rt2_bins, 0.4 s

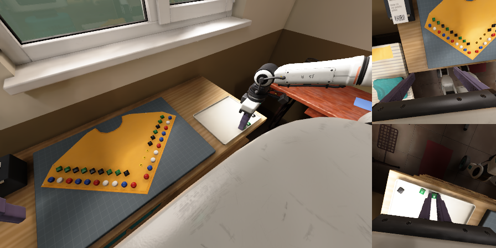R 310 -515 818, 0 0 -100, -19 98 0, 15. L 340 230 1040, 0 0 -100, 0 -100 0, 128. Base. Camera 132 -47 1323, 52 -39 -76, -60 -80 0

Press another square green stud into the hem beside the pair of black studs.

0 130 133 150 128 128 135 255 128 128 128 128 128 128 0 128 128 128
